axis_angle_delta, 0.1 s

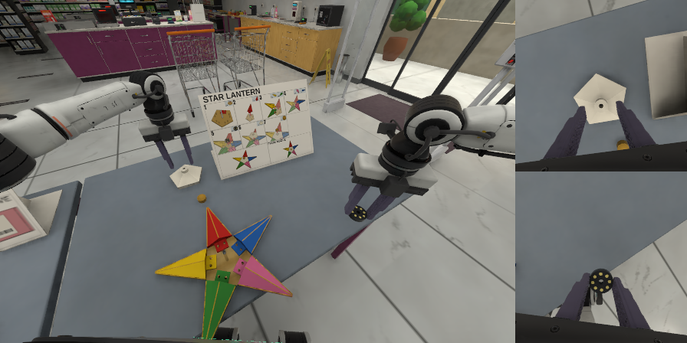R 400 -250 103, 0 0 -100, -22 -97 0, 42. L 590 296 78, 0 0 -100, 41 -91 0, 56. Base. Camera 151 4 494, 70 3 -72, 4 -100 0

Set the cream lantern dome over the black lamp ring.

right position: 0.0 0.0 0.0; gripper: 2.8
left position: -0.1 0.0 -2.0
base: 0.0 0.0 0.0
